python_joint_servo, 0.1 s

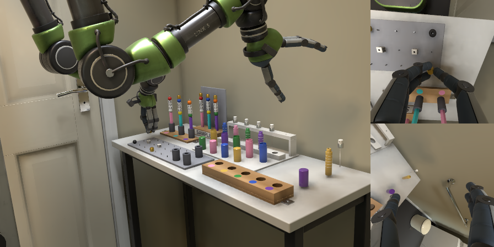R joints 16 2 118 9 -104 13, 578 -348 300, 78 -24 -58, 47 -39 79, 126, tips 0 -75 146, 12 74 147, -12 74 147. L joints 5 11 71 -40 -80 -90, 527 327 53, 0 0 -100, 3 100 0, 2, tips 0 10 146, 12 -9 147, -12 -10 147. Torso joints 779. Base. Camera -174 -952 416, 55 80 -24, 81 -58 -7
right.servo_j([0.282, 0.039, 2.052, 0.156, -1.811, 0.234])
right.gripper.move(0.126)
right.move_thumb(0.000, -0.075, 0.146)
right.move_index(0.012, 0.074, 0.147)
right.move_middle(-0.012, 0.074, 0.147)
left.servo_j([0.081, 0.195, 1.242, -0.702, -1.397, -1.568])
left.gripper.move(0.002)
left.move_thumb(0.000, 0.010, 0.146)
left.move_index(0.012, -0.009, 0.147)
left.move_middle(-0.012, -0.010, 0.147)
torso.move(0.779)
base.move(0.000, 0.000, 0.000)

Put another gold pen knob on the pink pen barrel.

left.servo_j([0.088, 0.223, 1.393, -0.686, -1.625, -1.578])
left.gripper.move(0.000)
left.move_thumb(0.000, 0.004, 0.143)
left.move_index(0.012, -0.004, 0.145)
left.move_middle(-0.012, -0.004, 0.144)
